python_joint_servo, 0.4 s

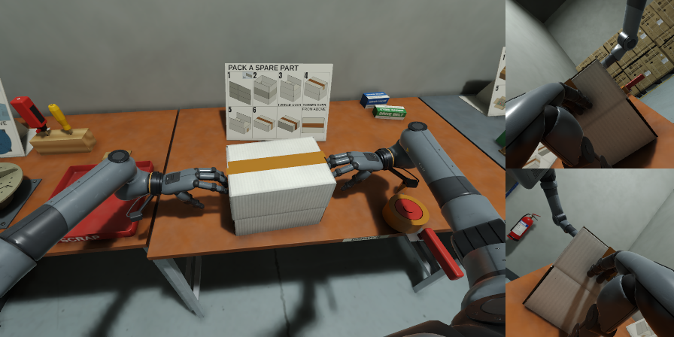R joints 21 52 -1 58 128 -101 -93, 508 -375 917, 8 67 -74, 8 74 67, 89, tips 16 -6 124, 28 99 125, 6 99 124, -17 99 121. L joints 45 41 -49 77 140 -60 -89, 543 -5 918, -8 -67 -74, 8 73 -67, 88, tips 17 6 123, 28 -98 125, 6 -99 125, -17 -99 121. Torso joints 685. Base. Head -14 46. Camera 128 -21 1442, 68 -17 -72, -25 -97 0
right.servo_j([0.363, 0.912, -0.016, 1.017, 2.237, -1.764, -1.627])
right.gripper.move(0.089)
right.move_thumb(0.016, -0.006, 0.124)
right.move_index(0.028, 0.099, 0.125)
right.move_middle(0.006, 0.099, 0.124)
right.move_ring(-0.017, 0.099, 0.121)
left.servo_j([0.783, 0.717, -0.848, 1.351, 2.451, -1.053, -1.547])
left.gripper.move(0.088)
left.move_thumb(0.017, 0.006, 0.123)
left.move_index(0.028, -0.098, 0.125)
left.move_middle(0.006, -0.099, 0.125)
left.move_ring(-0.017, -0.099, 0.121)
torso.move(0.685)
base.move(0.000, 0.000, 0.000)
head.move(-0.248, 0.799)

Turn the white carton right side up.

right.servo_j([0.332, 0.920, 0.001, 1.097, 2.264, -1.737, -1.569])
right.move_index(0.029, 0.100, 0.124)
left.servo_j([0.790, 0.724, -0.845, 1.394, 2.448, -1.027, -1.497])
left.move_thumb(0.017, 0.006, 0.124)
left.move_index(0.028, -0.099, 0.124)
left.move_middle(0.006, -0.100, 0.125)
